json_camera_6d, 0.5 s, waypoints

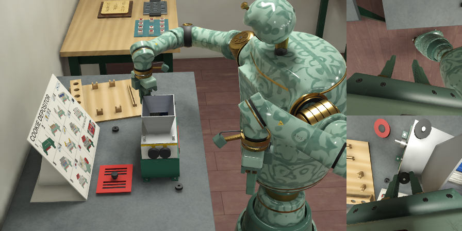R -106 -48 1797, 3 83 56, 54 46 -70, 27. L 195 167 1174, 3 83 55, 25 -54 80, 42. Base. Camera 1125, -2 -83 -56
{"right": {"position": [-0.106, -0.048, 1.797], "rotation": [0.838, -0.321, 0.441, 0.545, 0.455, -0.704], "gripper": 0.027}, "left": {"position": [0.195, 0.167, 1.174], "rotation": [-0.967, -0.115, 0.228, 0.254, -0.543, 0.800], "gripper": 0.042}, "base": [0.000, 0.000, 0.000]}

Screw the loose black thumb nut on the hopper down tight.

{"right": {"position": [-0.106, -0.050, 1.797], "rotation": [0.003, -0.559, 0.829, 1.000, -0.015, -0.014], "gripper": 0.042}, "left": {"position": [0.195, 0.167, 1.174], "rotation": [-0.967, -0.116, 0.228, 0.253, -0.542, 0.801], "gripper": 0.042}, "base": [0.000, 0.000, 0.000]}
